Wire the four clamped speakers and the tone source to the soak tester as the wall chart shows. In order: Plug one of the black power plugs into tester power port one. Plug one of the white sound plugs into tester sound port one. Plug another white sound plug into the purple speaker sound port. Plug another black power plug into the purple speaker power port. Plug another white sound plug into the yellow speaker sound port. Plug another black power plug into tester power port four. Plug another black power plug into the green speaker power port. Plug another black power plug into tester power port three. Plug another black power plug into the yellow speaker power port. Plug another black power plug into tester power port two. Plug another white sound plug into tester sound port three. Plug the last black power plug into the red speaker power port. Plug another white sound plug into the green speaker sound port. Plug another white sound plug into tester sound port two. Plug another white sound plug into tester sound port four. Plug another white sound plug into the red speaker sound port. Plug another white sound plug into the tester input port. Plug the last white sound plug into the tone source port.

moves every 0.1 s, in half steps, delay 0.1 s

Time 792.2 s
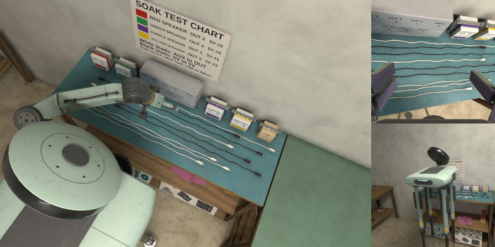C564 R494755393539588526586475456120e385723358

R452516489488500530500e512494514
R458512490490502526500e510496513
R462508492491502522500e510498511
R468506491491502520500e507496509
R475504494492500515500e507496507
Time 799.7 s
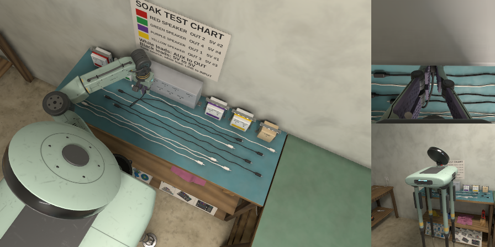C564 R472790433502600504591500459010e397738379

R498498502
R499496506
R502498510
R506500511
R506500511
R506498511
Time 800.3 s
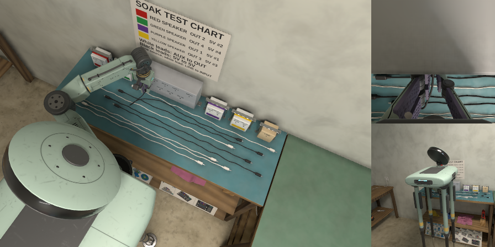C564 R472790435502600504591500459010e398738380

R506498513
R506498513
R507498517
R507498517
R507500517
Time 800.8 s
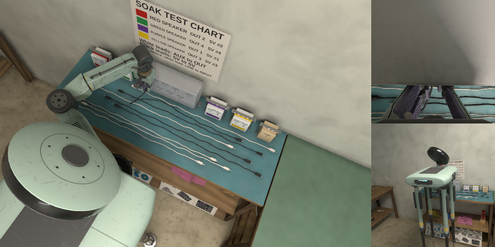C564 R473790436501600502591500458010e400739382

hold
R500498502e495494495
R497500496e490490489
Re493496493
hold
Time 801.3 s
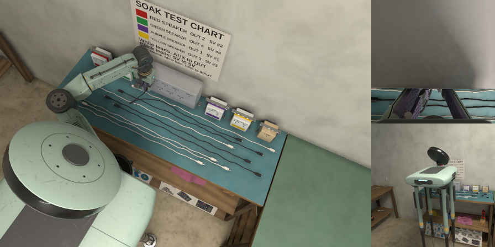C564 R473790437502600505591500459010e399738381

hold
R499498496500500500510
hold
hold
hold
